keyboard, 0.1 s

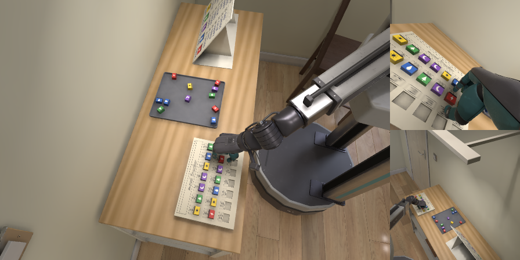R 109 815 342, 0 100 0, -97 0 24, 19, tips 15 21 122, 15 74 123, 7 36 82, -9 31 76, -18 31 68. Base. Camera 855, 1 87 49, 100 -1 0

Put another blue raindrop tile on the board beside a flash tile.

> a2 r5 w2 e1 x1 little 0 0 1
